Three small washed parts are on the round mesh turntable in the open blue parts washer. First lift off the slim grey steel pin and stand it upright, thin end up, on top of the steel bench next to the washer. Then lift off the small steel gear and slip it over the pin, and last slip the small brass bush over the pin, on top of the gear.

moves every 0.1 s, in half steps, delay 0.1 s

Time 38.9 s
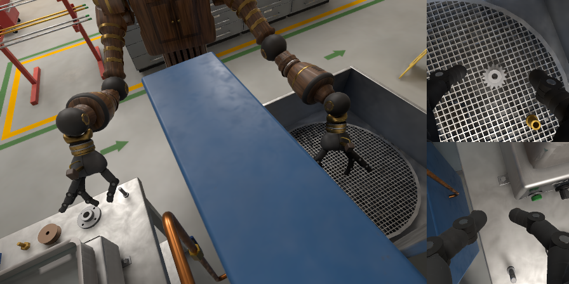C551 R399646324510581442403495477023t500479645i523599632m500519646r477599632e384634436 L580686357500582443400499499066t500543645i523397629m500459647r477397629e542628467

Re502516492 L500522500e500528500
Re502516490 L500526500e500528500
Re502520490 L500532500e500534500
Re503520488 L500534500e500538500
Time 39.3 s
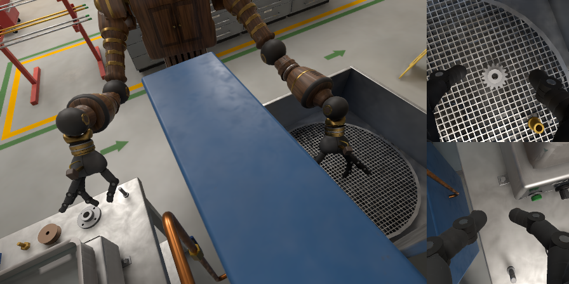C551 R399646324510581442403495477023t500479645i523599632m500519646r477599632e384637434 L580691358500582443400499499066t500543645i523397629m500459647r477397629e542634467

R500496500e503520488 L500536500e500540500
Re503520488 L500538502e500540500
Re503520488 L500540502e500540500
R500498502e503520488 L500540500e500540500
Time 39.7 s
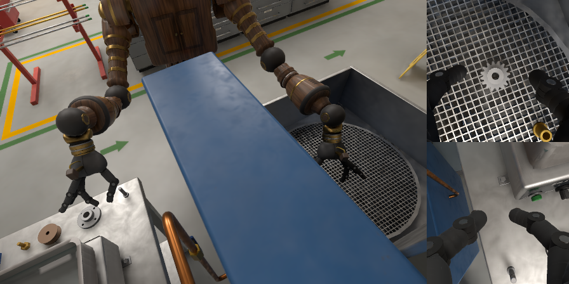C551 R399646324510581442403495477023t500479645i523599632m500519646r477599632e384642432 L580700358500582443400499499066t500543645i523397629m500459647r477397629e542643467

Re503522488 L500538500e500542500
Re503518488 L500534500e500540500
Re502516490 L500532502e500534500
Re502512492 L500528502e500530500
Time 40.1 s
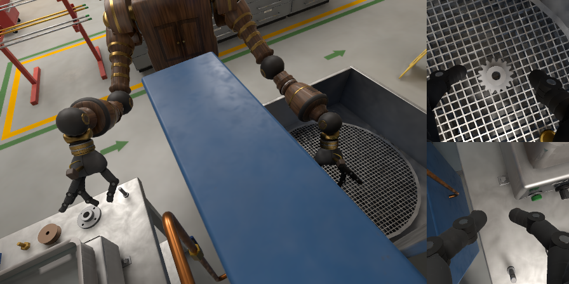C551 R399646324510581442403495477023t500479645i523599632m500519646r477599632e385646429 L580709357500582443400499499066t500543645i523397629m500459647r477397629e542652467

Re502512492 L500524502e500526500
R500500500e501510494 L500520500e500520500
Re501508496 L500514500e500514500
L500506500e500508500
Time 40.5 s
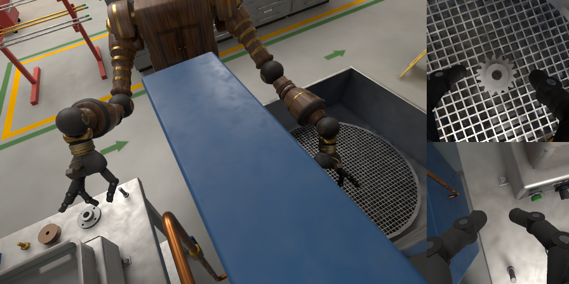C551 R399646324510581442403495477023t500479645i523599632m500519646r477599632e385649427 L580715358500582443400499499066t500543645i523397629m500459647r477397629e542658467

hold
hold
L500514502t500498500m500502500
L500532502t500497500i500501501m500505500r500501501
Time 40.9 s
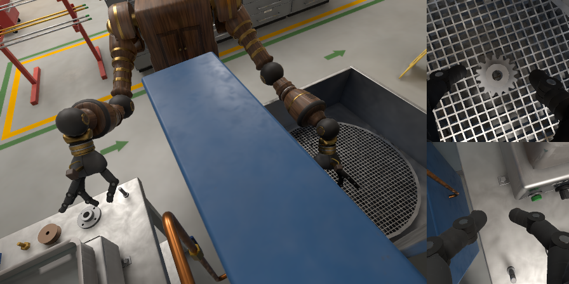C551 R399646324510581442403495477023t500479645i523599632m500519646r477599632e385649427 L580716357500582443400499499066t500543645i523397629m500459647r477397629e542659467

L500536500t500498500i500500501m500502500r500500501
L500532500t500496500i500501501m500505500r500501501
R500500502 L498526502t500499500i500500499m500499500r500500499
L498520502
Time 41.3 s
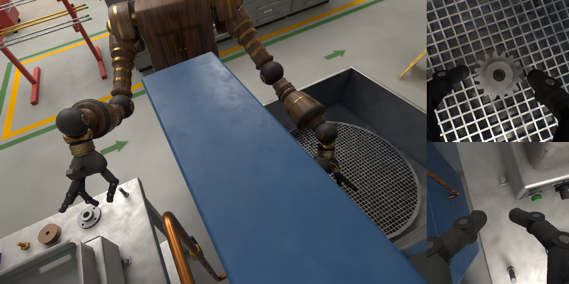C551 R399646324510581442403495477023t500479645i523599632m500519646r477599632e385649427 L580723358500582443400499499060t500540645i523397629m500462647r477397629e541657465

L500510500t500501500i500497498r500497498
Li500498498r500498498
Li500497497r500497497
L500504502500498500500
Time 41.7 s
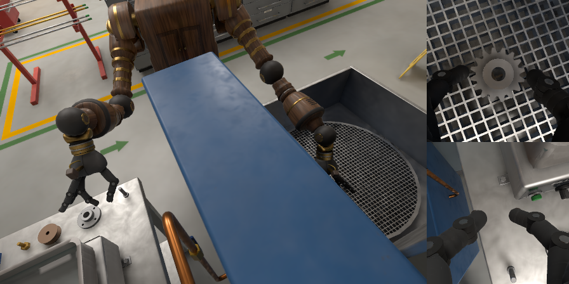C551 R399646324510581442403496477023t500479645i523599632m500519646r477599632e385649427 L580725357500582443400499499060t500540645i523399630m500462647r477399630e541655464

Li500499499m500498500r500499499
hold
Lt500496500m500504500
L502502502t500495500m500505500
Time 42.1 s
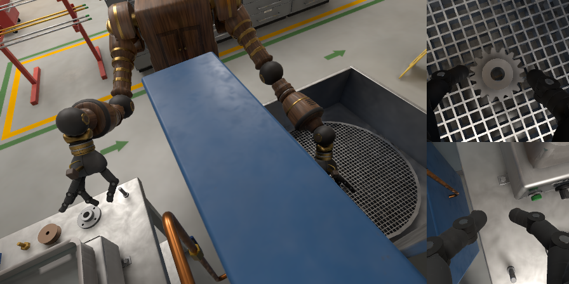C551 R399646324510581442403496477023t500479645i523599632m500519646r477599632e385649427 L580725357501582442400500498061t500540645i523398629m500461646r477398629e541656464

hold
Lt500495500m500505500
Lt500499500m500505500
Lm500505500
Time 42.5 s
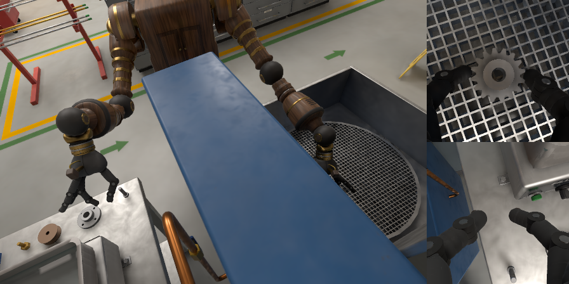C551 R399646324510581442403496477023t500479645i523599632m500519646r477599632e385649427 L580725358501582442400499498052t500536645i523398629m500466647r477398629e541656464

Lt500498500m500502500
Lt500494499i500502502m500507499r500502502
Lt500490498i500506505m500512498r500506505
Lt500489498m500514497
L500500502i500506505m500515497r500506505
L500490502t500490498i500506505r500506505
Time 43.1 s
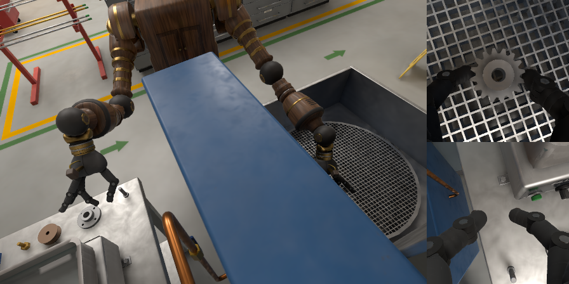C551 R399646324510581442403496477023t500479645i523599632m500519646r477599632e385649427 L580725358501582442400499498050t500534645i523402633m500467646r477402633e541656464

L500476500i500507505r500506505
L500468498i500507505r500507505
L500470502i500507504r500507504
L499482504i500507504r500504503
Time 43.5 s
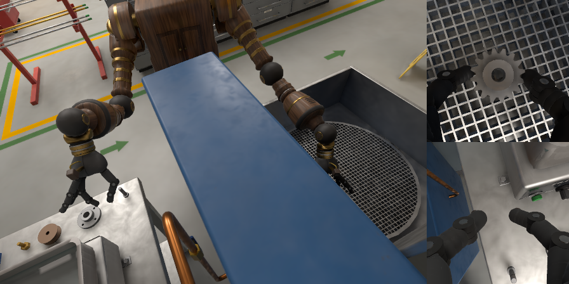C551 R399646324510581442403495477023t500479645i523599632m500519646r477599632e385649427 L580722357501582443400499498049t500534645i523409638m500467646r477408638e541658466

L500492500i500506504r500505503
Li500507503r500505503
Li500505502r500502501
Li500502501r500502501
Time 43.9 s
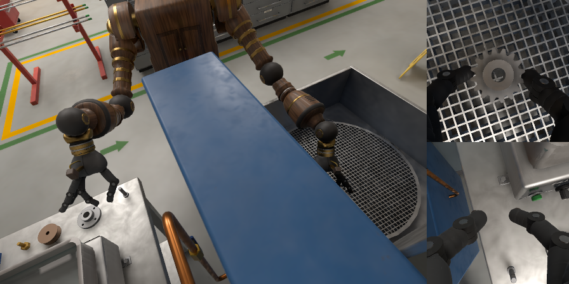C551 R399646324510581442403495477023t500479645i523599632m500519646r477599632e385649427 L580720358501582443400499498049t500534645i523418644m500467646r477415642e541659467

Li500503501r500502501
L498494502
L498494500
hold
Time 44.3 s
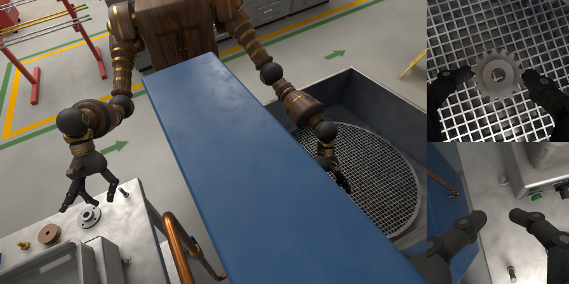C551 R399646324510581442403495477023t500479645i523599632m500519646r477599632e385649427 L580719358501582443400499498049t500534645i523422645m500467646r477417643e541659467

hold
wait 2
L500494502
R500500502e499498504 L500490502e500490500
Re499494506 L500484502e500480498
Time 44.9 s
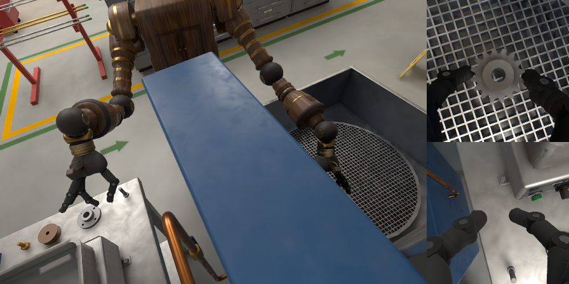C551 R399646324510581442403495477023t500479645i523599632m500519646r477599632e385649427 L580719357501582443400499498049t500534645i523423645m500467646r477417643e541659467

Re498492508 L500476500e500476498
Re498490508 L500472502e500474500
Re498488510 L500466502e500470500
R500500500e497486512 L500464502e500466500
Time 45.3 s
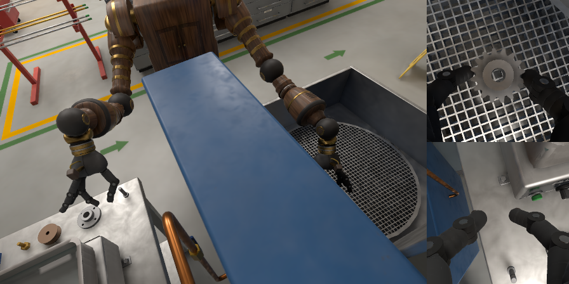C551 R399646324510581442403495477023t500479645i523599632m500519646r477599632e385646429 L580713357501582443400499498049t500534645i523423645m500467646r477417643e541652467

Re497484512 L500462502e500462500
Re497482512 L500460502e500460500
Re497482514 L500458500e500460500
Re497482512 L500456500e500462500
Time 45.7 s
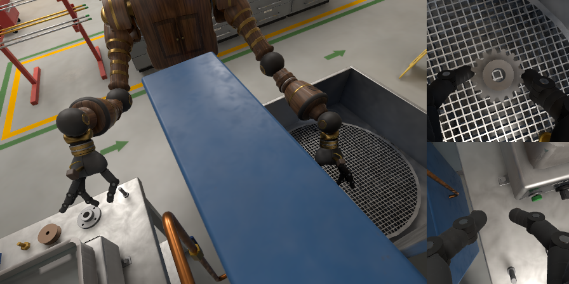C551 R399646324510581442403495477023t500479645i523599632m500519646r477599632e384643431 L580706357501582443400499498049t500534645i523423645m500467646r477417643e541645467

Re497482512 L500456502e500462500
Re497478514 L500460502e500460500
Re497478512 L500462502e500458500
R500498502e497480512 L498466502e500464500
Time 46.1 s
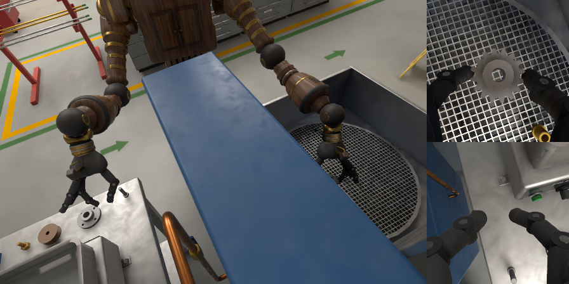C551 R399646324510581442403495477023t500479645i523599632m500519646r477599632e384639433 L580697357501582443400499498049t500534645i523423645m500467646r477417643e541637467

Re498484508 L500470500e500472500
Re499488506 L500474500e500478500
Re499490506 L500478500e500482500
L500486502e500488500
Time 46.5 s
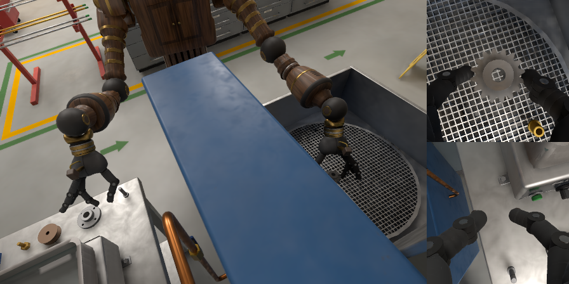C551 R399646324510581442403496477023t500479645i523599632m500519646r477599632e384635435 L580691357501582443400499498049t500534645i523423645m500467646r477417643e541630467

L500492502
hold
hold
hold
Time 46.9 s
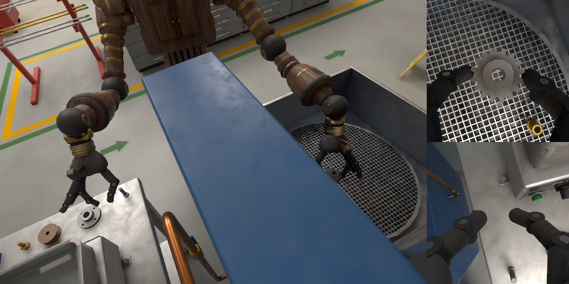C551 R399646324510581442403495477023t500479645i523599632m500519646r477599632e384634436 L580689357501582443400499498049t500534645i523423645m500467646r477417643e541628467

R506480501500496500500t500493500m500506500 L494480501500504500500
R516458502500492500500t500485500m500515500 L485460501498506498500
R528434502498486500500t500479500m500521500 L475436502498508498500
R538416503498482500500 L469418503498510500500
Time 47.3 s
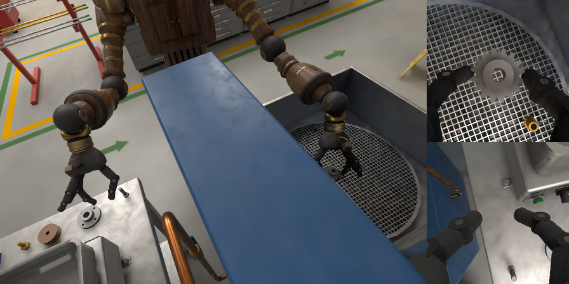C551 R403638324514581442405495471046t500468645i523599632m500531647r477599632e385630433 L577681357499582442400500502049t500534645i523423645m500467646r477417643e541631469

R543406502500480500500t500489500 L465404502498512498500
R543402502500478500500 L463402502498514498500
R545402502500478500500 L461400499498514500500
R545402500500478500500i500504496r500504496 L461400499498514500500
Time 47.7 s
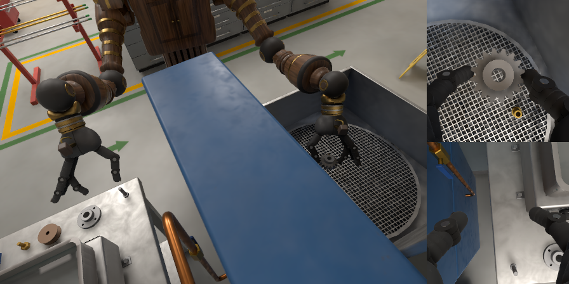C551 R411620324522580445410495457065t500458645i523599632m500541646r477599632e389622428 L570663358495581441401502510049t500534645i523423645m500467646r477417643e541633470

R545400500498478500500 L461400501498514498500
R545400502498480500500 L461400501498514498500
R545402502500480500500 L461400501498514498500
R543402502500478500500 L463400502498514498500
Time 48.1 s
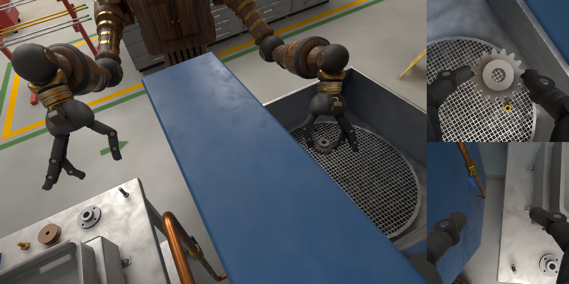C551 R422598324530580448418495443066t500458645i523599632m500541646r477599632e394606422 L561641357491580441402504521049t500534645i523422645m500467646r477417643e540629467

R541406501498478500500 L463400502498514500500
R538414503498482500500 L461400501498514500500
R528434502500486500500 L461400501498514498500
R518456502500490500500 L461400501498514498500
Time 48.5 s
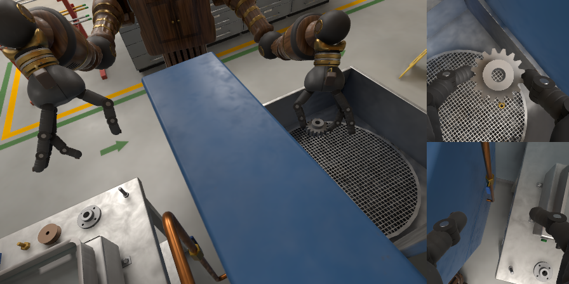C551 R432577324538580454428494431066t500457645i523599632m500541646r477599632e398582419 L551616358485580441406506532049t500534645i523422645m500467646r477417643e538619459

R508478500 L461400501498514498500
L457402498498514498500
L449408497497514497500
L440416494497514497500
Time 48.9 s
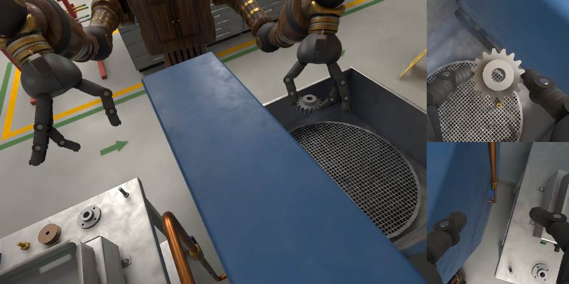C551 R433575324539580455430494429066t500457645i523599632m500541646r477599632e399578419 L543597357481579442409508541049t500534645i523422645m500467646r477417643e535610453

L428428490500518498500
L416444483500522498500
L406464479500522498500
L401480475502522498500
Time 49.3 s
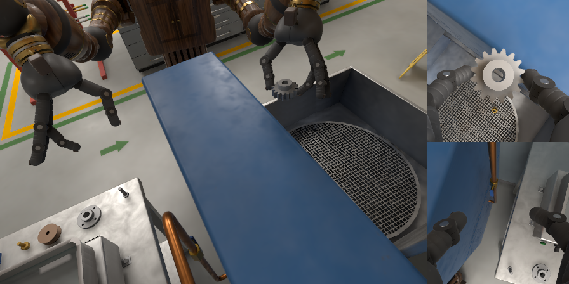C551 R433575324539580455430494429066t500457645i523599632m500541646r477599632e399579419 L526584354474579445416510554049t500534645i523422645m500467646r477417643e527598446

L400492473502520498500
L400500473502520500500
L401504473502520500500
L403504476500520498500
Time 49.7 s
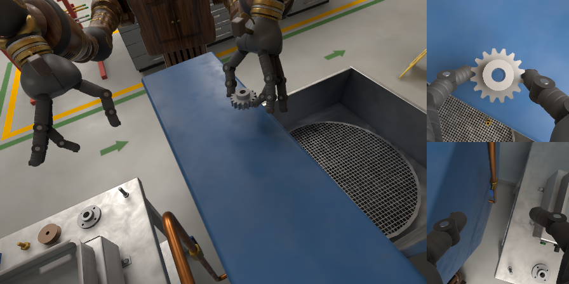C551 R433575324539580455429494429066t500457645i523599632m500541646r477599632e399579419 L503583348466581452426509567049t500534645i523422645m500467646r477417643e514591442

L415512478500518498500
L430524482502514500500
L459538491500508500500
R502498502 L484544496
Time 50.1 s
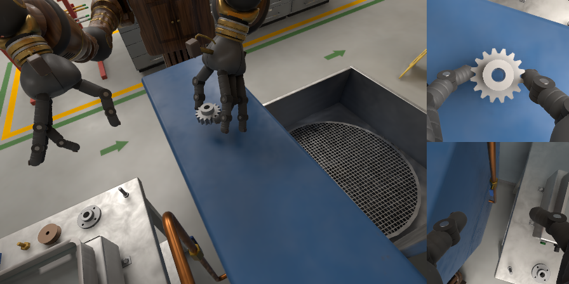C551 R433575324539580455429494429066t500457645i523599632m500541646r477599632e399579419 L485587343461582457435509576049t500534645i523422645m500467646r477417643e505585440

L498536500
L502520502
L501508504
hold
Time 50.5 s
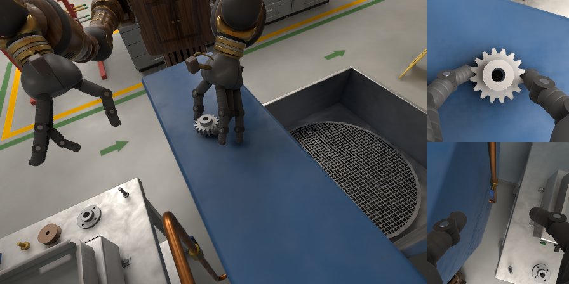C551 R433575324539580455430494429066t500457645i523599632m500541646r477599632e399579419 L485594343461581457435509576049t500534645i523422645m500467646r477417643e503591441

L500502502
hold
hold
hold
L500502500t500496500m500508499
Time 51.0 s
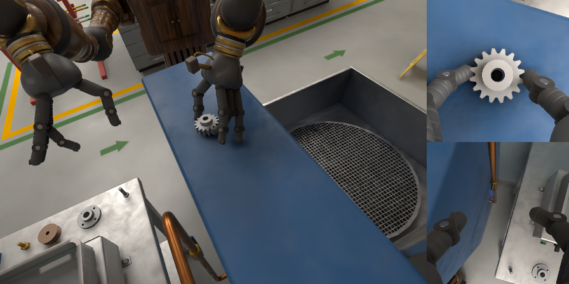C551 R433575324539580455430494429066t500457645i523599632m500541646r477599632e399579419 L484594343461581457435509576049t500534644i523422645m500467647r477417643e503592441

Lt500501500m500501500
Lt500502500m500499500
Lt500503500m500498500
Lt500504500m500497500
Lt500507500i500493497m500496499r500494497
Lt500508501i500484491m500496500r500488493
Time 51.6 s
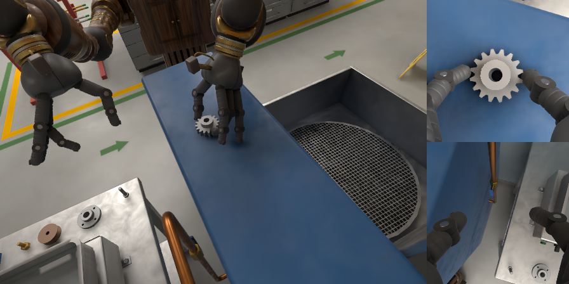C551 R433575324539580455430494429066t500457645i523599632m500541646r477599632e399579419 L485594343461581457435509576054t500535644i523422645m500463647r477417643e503592441

Lt500508501i500483491m500498500r500486490
Lt500507501i500485490r500490492
Lt500507501i500489492r500492494
L502494502i500493494r500495496
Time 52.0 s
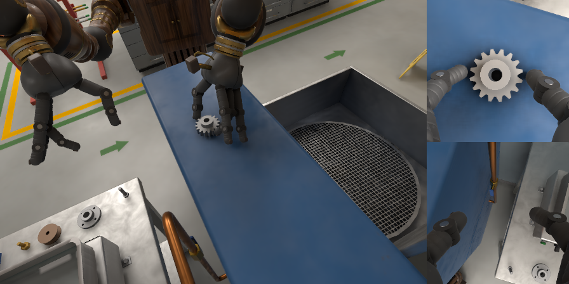C551 R433574324539580455430494429066t500457645i523599632m500541646r477599632e399579419 L485594343461581457435509576062t500540645i523405636m500460647r477407637e503592441

L505480507500496500500
L517458516498490502500t500491500i500498498m500508500r500494494
L533438528495486503500m500511500
L553444537493484503500t500489500m500505500
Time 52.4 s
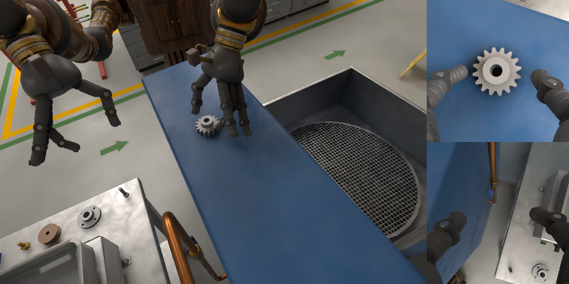C551 R433575324539580455430494429066t500457645i523599632m500541646r477599632e399579419 L486589344462581455432509573064t500544646i523401632m500462647r477403634e504591441

L577472542495484503500t500495500m500505500
R509500504 L593492544495484503500t500494500m500503500
R523502507500496500500 L597498543495482503500t500497499i500498498m500506499r500496496
R544504514502492500500 L596502545495482505500t500497500m500502500r500495496
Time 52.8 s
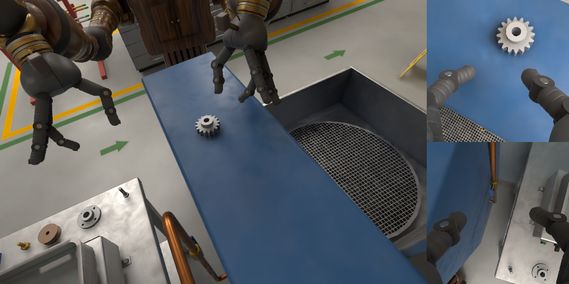C551 R433574325539580455430494429066t500457645i523599632m500541646r477599632e399579419 L502581353467578446424511564047t500534646i523400631m500469647r477402633e512598443

R560506524502490500500 L595506544495482505500t500498500i500497497
R575506532502488500500 L590518545495484503500t500499500r500497498
R583506533504488499500 L584534544495484503500r500497497
R587506534504486499500 L574554537500490502500
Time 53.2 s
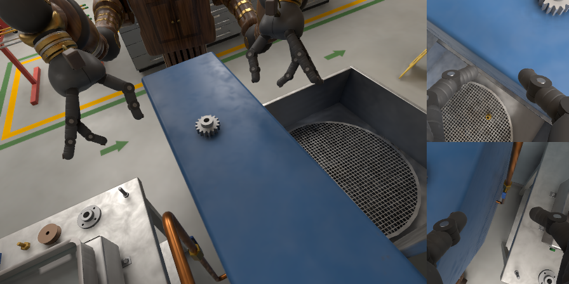C551 R446576329542581459435495424066t500457645i523599632m500541646r477599632e406580420 L523584363472574439415511552042t500531645i523400632m500472647r477399631e527608449

R589508533504486501500 L559574530504498499500
R587510532504486501500 L544588522507504497500
R587508532504486499500 L531596517507506497500
R581510531504486499500 L524598514506504499500
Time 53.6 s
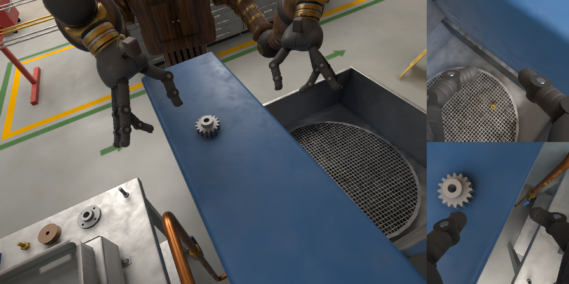C551 R466578337546582466443498418066t500457645i523599632m500541646r477599632e415578423 L537599370474575439414510549042t500531645i523400632m500471647r477398629e538620459

R569518528504488501500 L519598515506504499500
R549526519502490500500 L519600515507506497500
R524528510 L520600513505506497500
R505524503 L518600512505504497500
